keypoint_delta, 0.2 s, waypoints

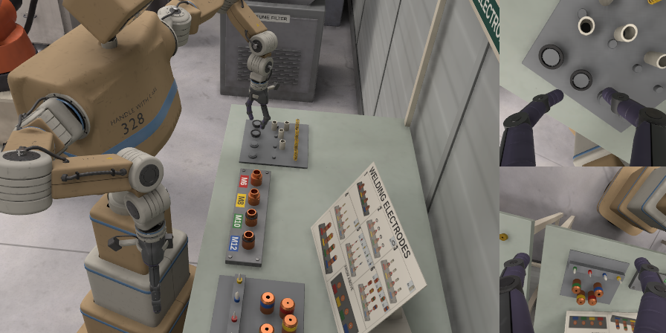R -167 969 725, 0 100 0, -12 0 99, 126, tips 0 -74 146, 0 74 147. L 67 1169 1577, 0 100 0, 60 0 -80, 48, tips 0 32 146, 0 -32 147. Base. Camera 1245, 2 66 75, 100 -4 0

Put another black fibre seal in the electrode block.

R500500500i500500500 L499513500497500504502500497i500500500 B500500500
